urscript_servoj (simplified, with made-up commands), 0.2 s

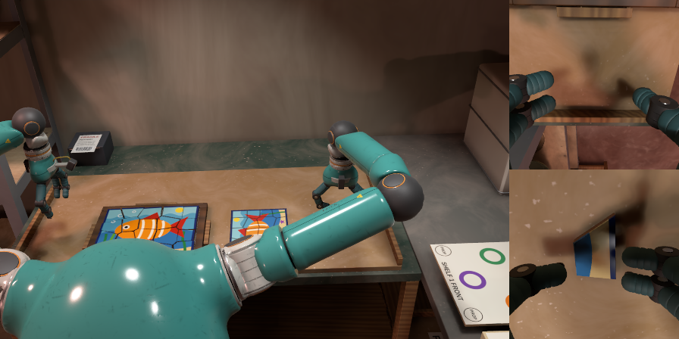R joints 91 117 -59 102 -72 83 -67, 444 -502 52, 2 0 -100, -17 -99 0, 42, tips 0 -30 129, 12 29 131, -12 29 131. L joints 125 84 -62 114 -69 104 -124, 458 236 139, -1 -1 -100, -99 12 1, 66, tips 0 42 141, 12 -41 143, -12 -41 142. Torso joints 267. Base. Camera -623 -215 900, 84 -5 -55, -9 -100 -4
right: servoj([1.5828, 2.0402, -1.0311, 1.7889, -1.2482, 1.4523, -1.1743])
right: rq_move(170)
right: set_thumb([0.000, -0.030, 0.129])
right: set_index([0.012, 0.029, 0.131])
right: set_middle([-0.012, 0.029, 0.131])
left: servoj([2.1802, 1.4742, -1.0783, 1.9973, -1.1961, 1.8109, -2.1650])
left: rq_move(122)
left: set_thumb([0.000, 0.042, 0.141])
left: set_index([0.012, -0.041, 0.143])
left: set_middle([-0.012, -0.041, 0.142])
set_torso([0.267])
set_base([0.000, 0.000, 0.0000])

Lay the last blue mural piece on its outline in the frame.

right: servoj([1.5635, 2.0367, -1.0455, 1.7991, -1.2574, 1.4176, -1.1901])
left: set_thumb([0.000, 0.041, 0.141])
left: set_middle([-0.012, -0.041, 0.143])
set_base([0.000, 0.000, -0.0003])
